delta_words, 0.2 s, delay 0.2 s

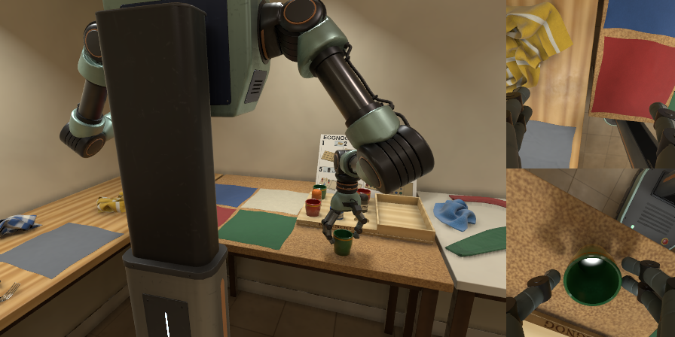R 266 453 807, 0 100 0, -98 0 -18, 67, tips 0 -42 145, 12 42 146, -12 42 146. L -376 266 1153, 1 100 0, 96 0 -28, 126, tips 0 75 145, 12 -74 147, -12 -74 147. Base. Camera 510, -1 28 96, 100 2 0

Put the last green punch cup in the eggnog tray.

R right 0 close 15t500508500i500492500m500492500 L right 0
